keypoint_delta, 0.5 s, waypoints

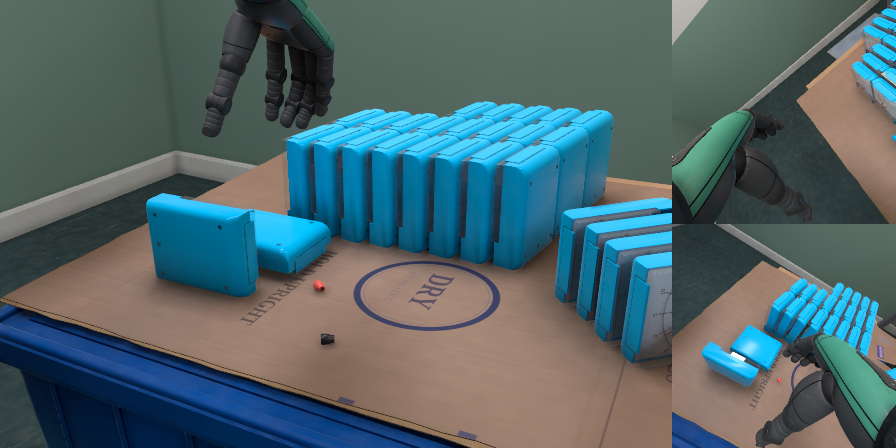R -85 161 649, -29 96 1, 42 12 90, 96, tips 15 -14 122, 21 100 125, 4 100 125, -13 101 121, -28 102 103. L -298 32 932, 0 100 0, -55 0 -83, 96, tips 15 12 123, 21 -106 124, 4 -106 125, -13 -107 122, -28 -104 102. Camera 992, -1 39 92, 100 3 0

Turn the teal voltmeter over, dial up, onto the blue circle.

R523464598465492553468470536t500509502i500500500m501499501r500498500l501498501 L499499500501501500501501500
